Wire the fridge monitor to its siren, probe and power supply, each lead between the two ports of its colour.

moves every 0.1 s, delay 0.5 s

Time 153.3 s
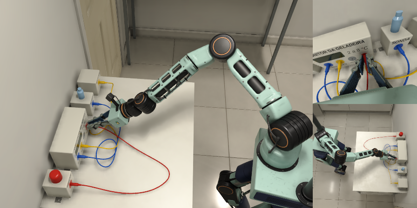C550 R435780456420559507509500600010e560691475

hold
hold
hold
R501500500500500500520
hold
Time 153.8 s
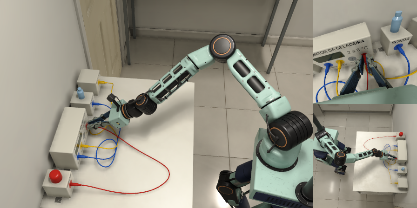C550 R435780455418557507509500600010e561693477

hold
hold
hold
hold
hold
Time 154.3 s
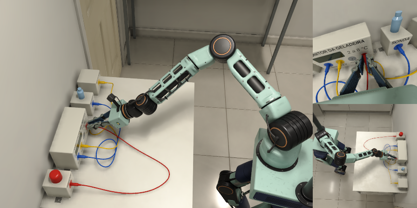C550 R435780455418557507509500600011e561693477

hold
R505494499
R512487498500500500540
R521479498500500500540
R526472498500500500540
R528469497500499500540
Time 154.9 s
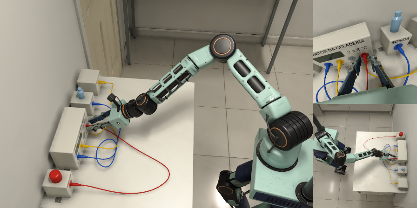C550 R435780455418557507509500600031e562693477

R527471497500500500540
R521478498500500500527
R513486499
R506493499
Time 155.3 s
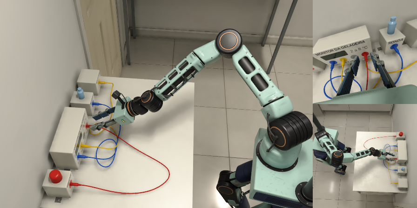C550 R442774455418557507509500600049e566688478

R502498499
hold
hold
hold
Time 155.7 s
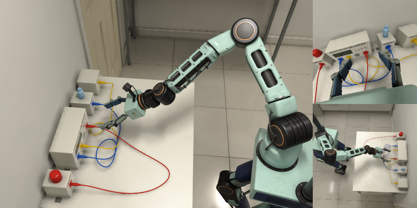C550 R452762454418557507509500600097e578675478

hold
hold
hold
hold
